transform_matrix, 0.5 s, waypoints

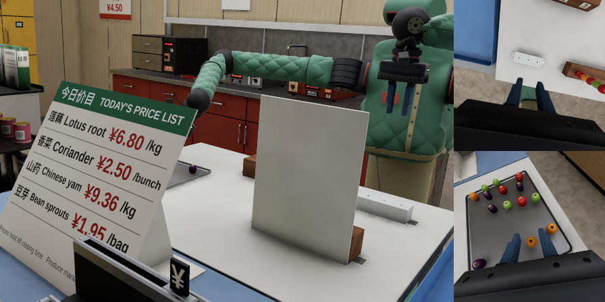R 775 -664 64, 67 -24 -71, -34 -94 0, 37. L 745 58 289, 0 0 -100, -16 -99 0, 28. Base. Camera 1923 207 476, -84 -46 -28, -49 87 5
right matrix: 0.664 -0.335 0.668 0.775 -0.237 -0.942 -0.237 -0.664 0.709 -0.001 -0.705 0.064; gripper: 0.037
left matrix: 0.986 -0.164 0.001 0.745 -0.164 -0.986 0.000 0.058 0.001 0.000 -1.000 0.289; gripper: 0.028
base: 0.000 0.000 0.000

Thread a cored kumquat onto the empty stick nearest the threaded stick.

right matrix: 0.665 -0.334 0.668 0.775 -0.236 -0.942 -0.236 -0.663 0.708 -0.001 -0.706 0.026
left matrix: 0.986 -0.164 0.001 0.745 -0.164 -0.986 -0.001 0.058 0.001 0.001 -1.000 0.289
